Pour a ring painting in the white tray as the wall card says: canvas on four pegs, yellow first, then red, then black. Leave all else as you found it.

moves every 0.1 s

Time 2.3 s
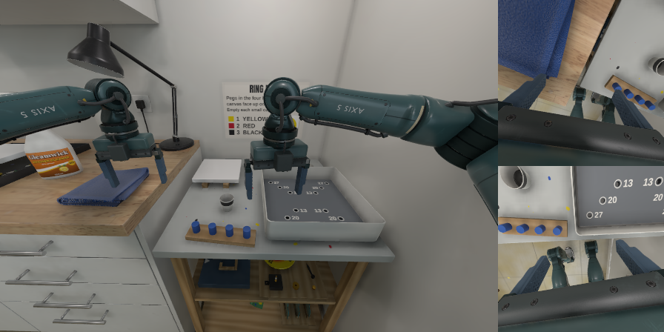C528 R517565330500600500599500514110e586522305 L428565346500600501599500513110e393523280 E491528

hold
B501501499
B502505496
B504510491
B506515486
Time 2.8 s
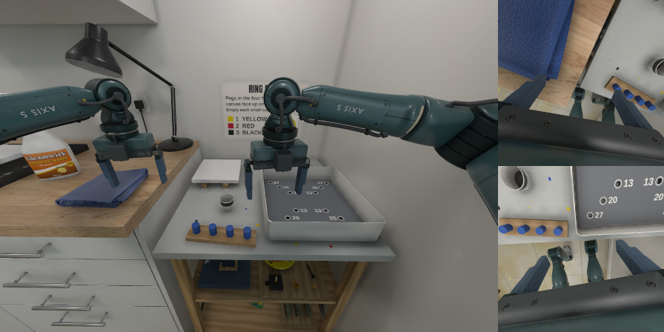C528 R517565330500600500599500514110e586522306 L428565346500600501599500513110e393523280 E491528

B509520483
B511524480
B512527476
B514530473
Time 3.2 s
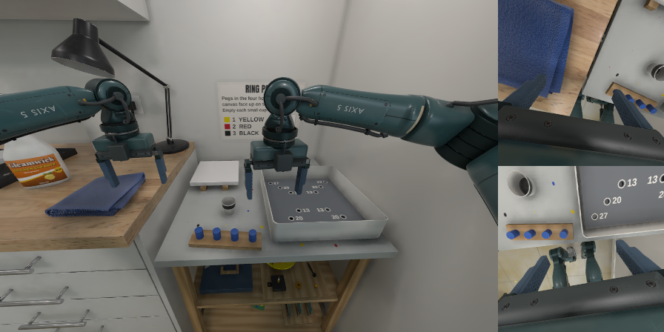C528 R517565330500600500599500514110e586522305 L428565346500600501599500513110e393523280 E491528

B515533471
B516535469
B516535468
B516536468
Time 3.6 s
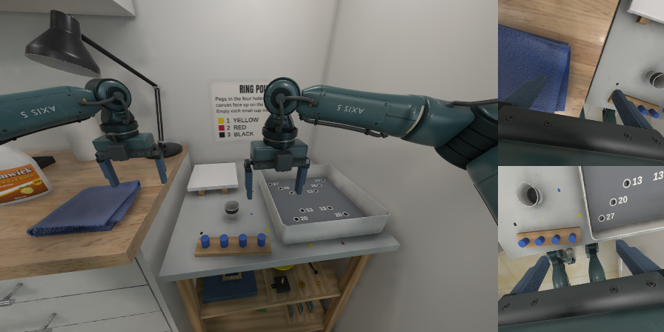C528 R517565330500600500599500514110e586522306 L428565346500600501599500513110e393523280 E491528

B516536468
B516535468
B516534470
B514531473
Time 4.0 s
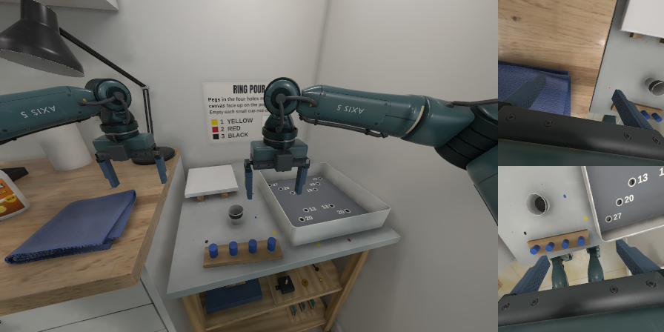C528 R517565330500600500599500514110e586522305 L428565346500600501599500513110e393523280 E491528

B513529475
B511525478
B509520481
B507516485
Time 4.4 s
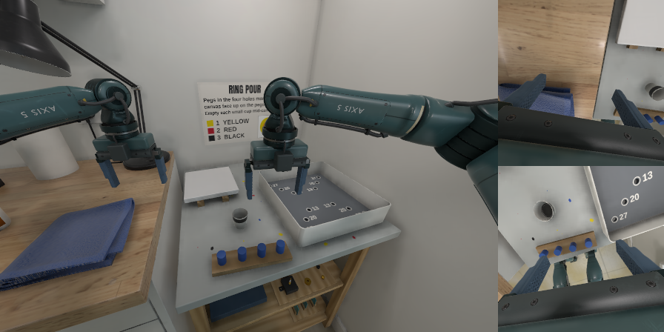C528 R517565330500600500599500514110e586522305 L428565346500600501599500513110e393523280 E491528

B505512490
B503507494
hold
hold
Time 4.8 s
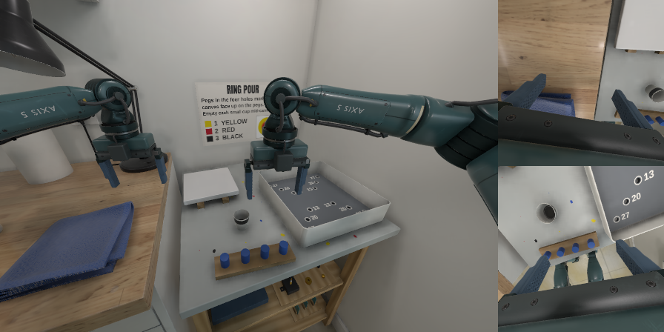C528 R517565330500600500599500514110e586522305 L428565346500600501599500513110e393523280 E491528

hold
hold
R491505495502503500460
R482511489505506501460
